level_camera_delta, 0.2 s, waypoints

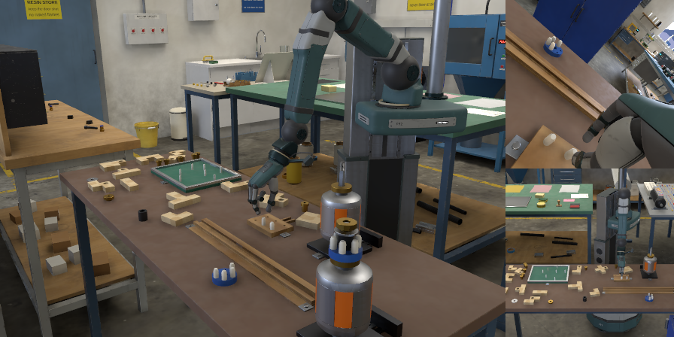R 21 508 1258, 0 100 0, -89 0 -47, 8, tips 16 31 124, 16 63 125, 6 43 74. Base. Camera 569, -1 29 96, 100 2 0

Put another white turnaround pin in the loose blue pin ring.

R500513499500500500504t499497500i499502500m500500500 B500500500
